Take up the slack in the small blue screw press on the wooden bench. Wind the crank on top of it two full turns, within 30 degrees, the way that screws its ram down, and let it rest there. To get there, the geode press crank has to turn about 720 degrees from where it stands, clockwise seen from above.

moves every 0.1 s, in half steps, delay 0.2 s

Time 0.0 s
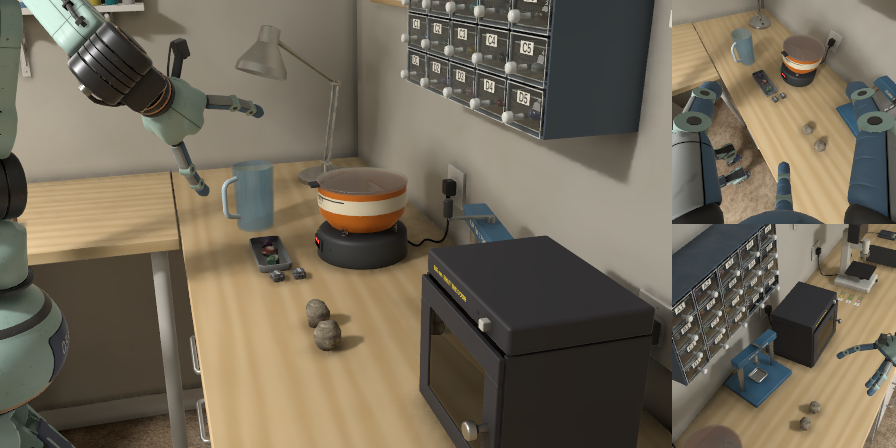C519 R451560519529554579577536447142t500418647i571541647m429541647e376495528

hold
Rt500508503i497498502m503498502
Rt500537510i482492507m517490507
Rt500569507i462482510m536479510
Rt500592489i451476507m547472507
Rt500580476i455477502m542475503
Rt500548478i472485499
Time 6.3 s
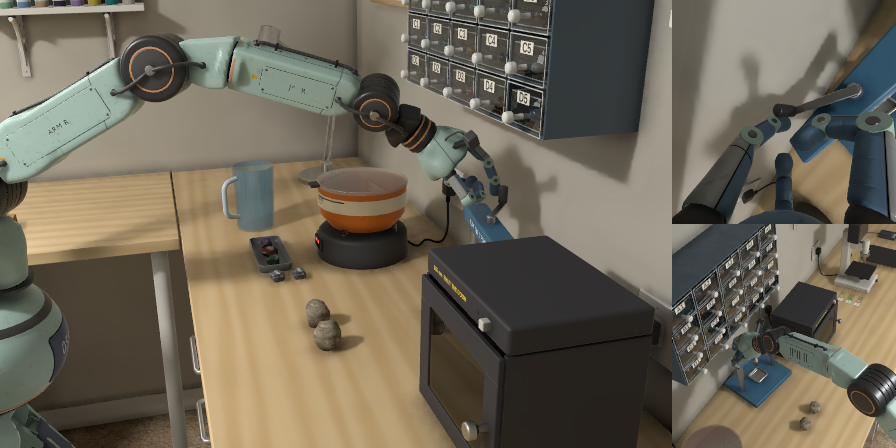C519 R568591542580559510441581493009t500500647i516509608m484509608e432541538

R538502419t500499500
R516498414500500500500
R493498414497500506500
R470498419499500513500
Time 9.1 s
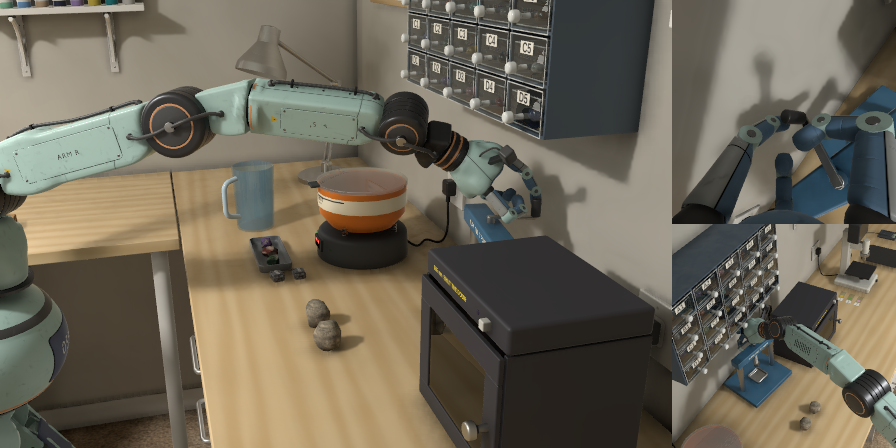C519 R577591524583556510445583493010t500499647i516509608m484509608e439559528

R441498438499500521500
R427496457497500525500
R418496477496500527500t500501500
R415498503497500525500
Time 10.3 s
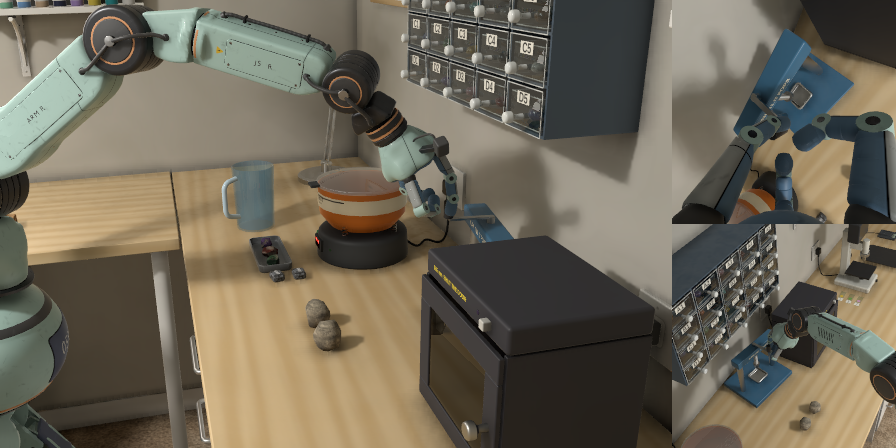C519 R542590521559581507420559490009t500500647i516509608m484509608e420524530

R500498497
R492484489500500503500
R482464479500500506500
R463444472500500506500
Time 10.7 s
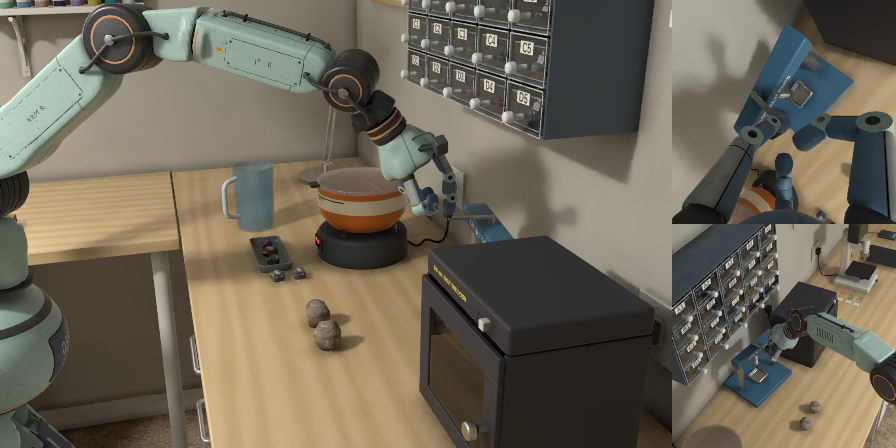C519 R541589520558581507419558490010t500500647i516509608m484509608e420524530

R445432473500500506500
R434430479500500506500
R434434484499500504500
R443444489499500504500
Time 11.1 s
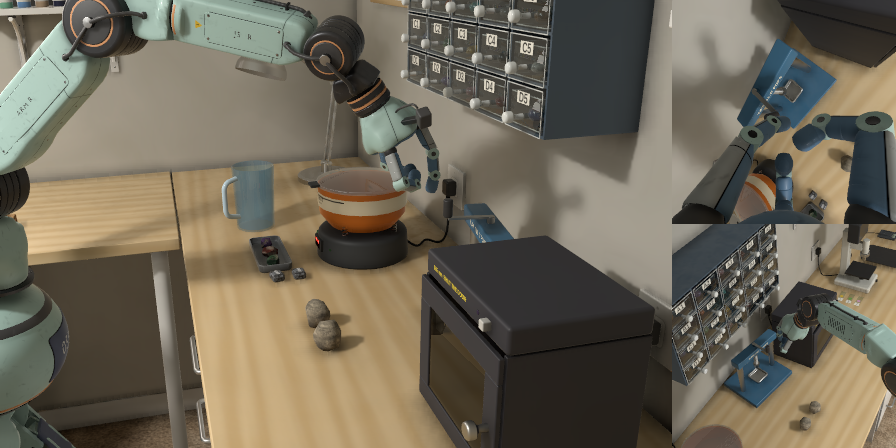C519 R530575515555583507417555490010t500500647i516509608m484509608e411515529

R455458491
R476478496500500503500
R493494499
hold
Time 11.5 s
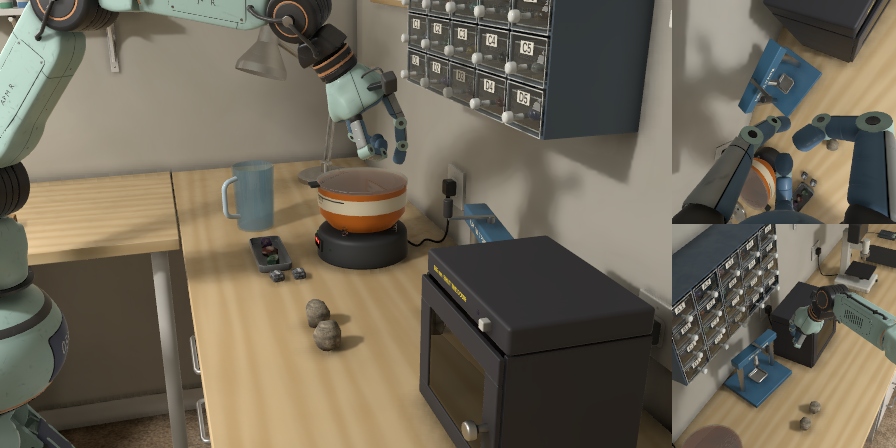C519 R520566513553584507416554490010t500500647i516509608m484509608e403508530

hold
Rt500499501i500500501m500500501
Rt500488504i503502511m497502511
Rt500461509i517510531m483510531
Rt500435504i540523538m460523538
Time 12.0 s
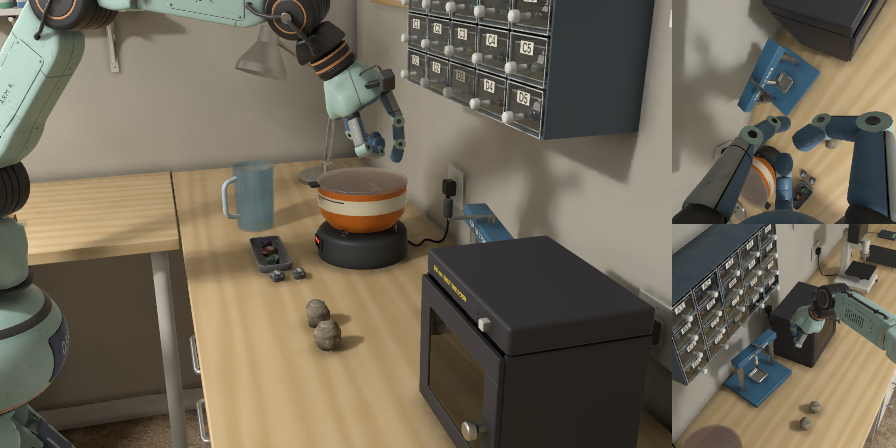C519 R520566513553585507416553490009t500500647i517509609m484509609e403508530

Rt500437498i549528527m451528527
Rt500453491i536521510m464521510
Rt500476493i521513499m479512499
Rt500489496
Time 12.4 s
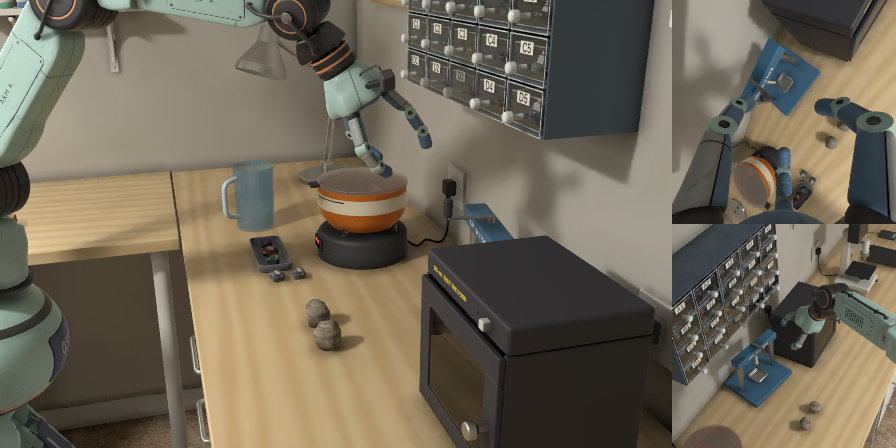C519 R520566513553585507416553490116t500435652i558533648m442533649e403508530

hold
hold
hold
hold
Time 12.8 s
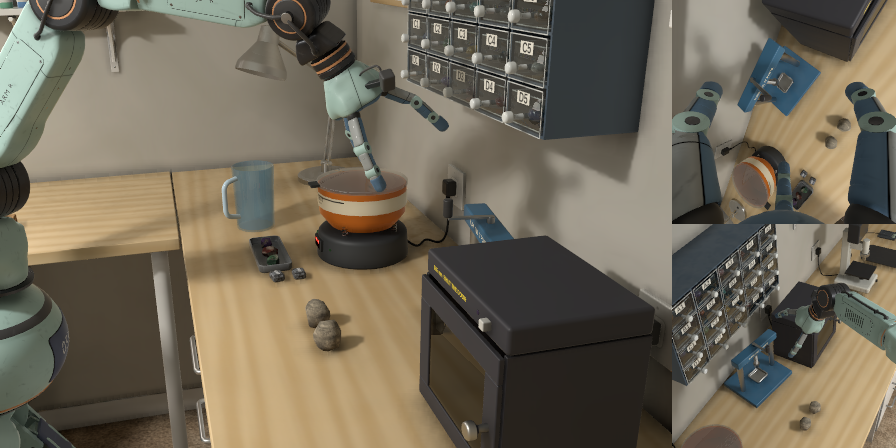C519 R520566513553585507416553490142t500418647i571541646m430541647e403508530

hold
hold
hold
hold
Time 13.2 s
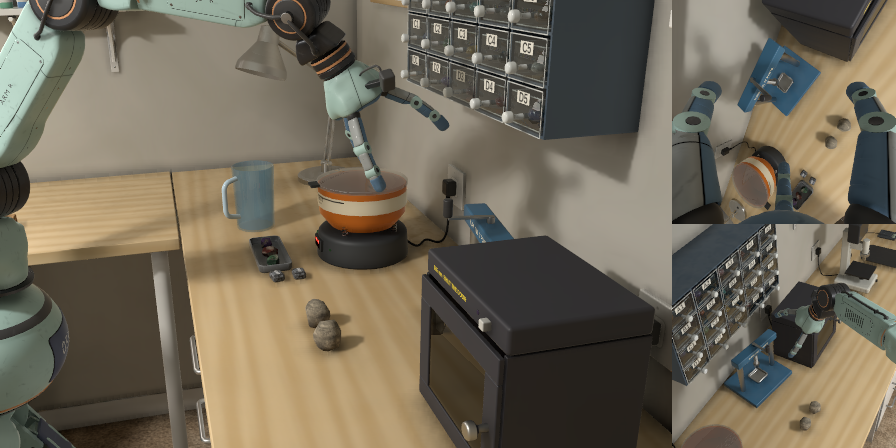C519 R520566513553585507416553490142t500418647i571541646m430541647e403508530

hold
hold
hold
hold
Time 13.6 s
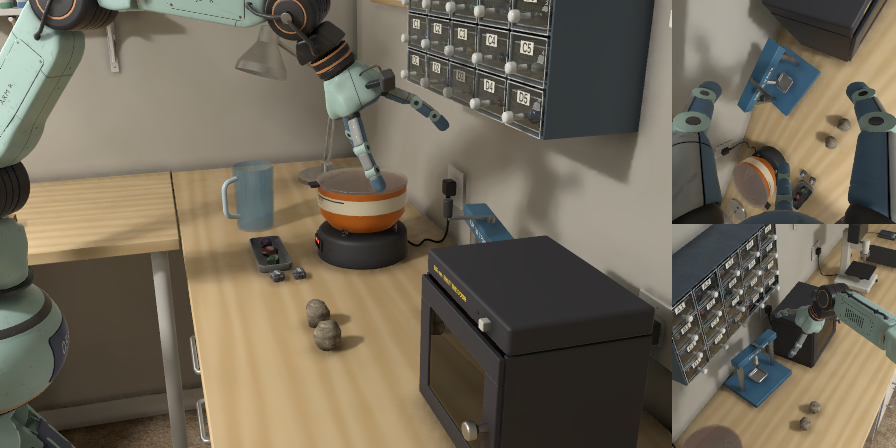C519 R520566513553585507416553490142t500418647i571541646m430541647e403508530

done
